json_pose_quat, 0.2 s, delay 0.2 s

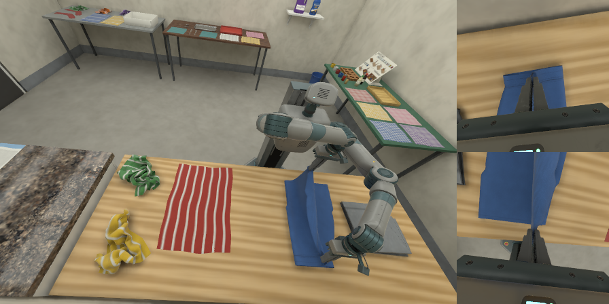R 370 12 1005, 0 -9 -100, -1 -100 9, 5. L 798 13 896, 14 -9 -99, -1 -100 8, 5. Base. Camera 927 -517 1752, -63 5 -77, -5 99 11
{"right": {"position": [0.370, 0.012, 1.005], "rotation": [0.046, 0.999, -0.003, 0.000], "gripper": 0.005}, "left": {"position": [0.798, 0.013, 0.896], "rotation": [0.043, 0.997, -0.003, 0.070], "gripper": 0.005}, "base": [0.000, 0.000, 0.000]}

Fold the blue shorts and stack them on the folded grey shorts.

{"right": {"position": [0.365, -0.010, 1.005], "rotation": [0.047, 0.999, -0.003, -0.001], "gripper": 0.000}, "left": {"position": [0.793, -0.008, 0.896], "gripper": 0.000}, "base": [0.003, 0.018, 0.000]}
